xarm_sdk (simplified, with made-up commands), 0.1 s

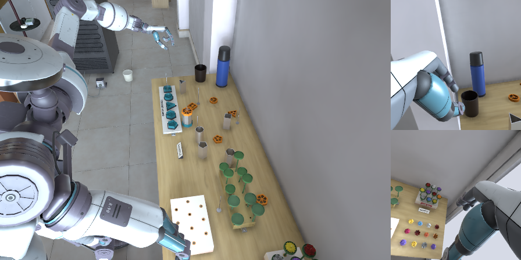R 406 -499 1447, 0 0 -100, 96 -27 0, 119, tips 21 -14 152, 30 130 154, 6 130 155. L 534 878 1098, 46 -39 -80, -89 -18 -43, 13, tips 22 -35 153, 23 -82 154, 9 -54 93. Base. Camera 473 -688 1931, 10 68 -72, 99 -15 0
right.set_servo_cartesian([406.2, -499.4, 1447.3, -179.9, 0.1, 74.5])
right.set_gripper_position(850)
right.move_thumb(21.3, -13.6, 151.9)
right.move_index(29.9, 129.6, 153.6)
right.move_middle(5.8, 130.3, 154.5)
left.set_servo_cartesian([534.0, 878.2, 1098.0, -151.8, -25.2, -91.3])
left.set_gripper_position(94)
left.move_thumb(21.7, -34.5, 153.0)
left.move_index(23.2, -81.8, 154.5)
left.move_middle(8.8, -54.3, 92.6)
base.move(0.0, 0.0, 0.0)

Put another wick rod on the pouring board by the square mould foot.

right.set_servo_cartesian([406.5, -499.5, 1446.6, -179.9, 0.1, 74.5])
right.move_thumb(21.2, -13.5, 151.9)
right.move_index(30.0, 129.5, 153.6)
left.set_servo_cartesian([537.0, 886.9, 1092.1, -149.9, -23.9, -88.6])
left.set_gripper_position(96)
left.move_thumb(21.6, -34.6, 153.1)
left.move_index(23.2, -81.6, 154.4)
left.move_middle(8.8, -54.4, 92.8)
base.move(-0.1, 0.2, 0.0)
